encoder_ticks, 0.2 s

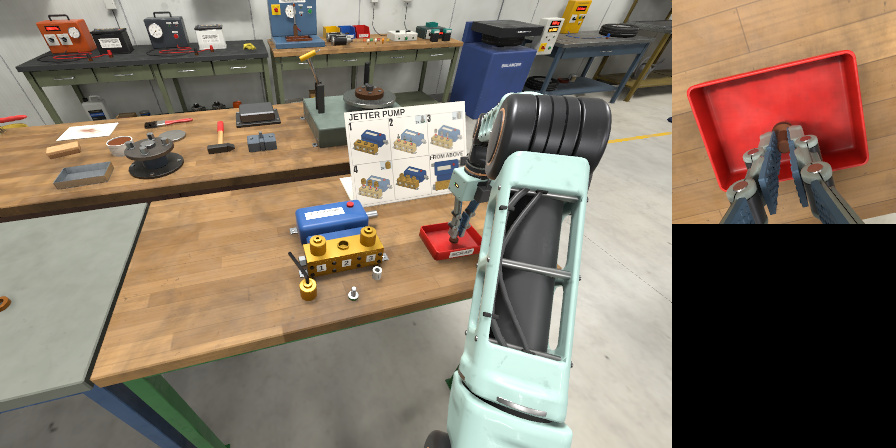R joints 19 45 -3 71 3 64 -35, 598 -219 943, -1 0 -100, 22 -98 0, 11. Torso joints 342. Base. Camera 5 132 1487, 76 -2 -65, -3 -100 0
2266,2564,2011,2852,2077,2781,1646,11,342,0,0,2048

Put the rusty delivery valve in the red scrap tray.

2266,2574,2011,2860,2078,2762,1646,0,342,0,0,2048
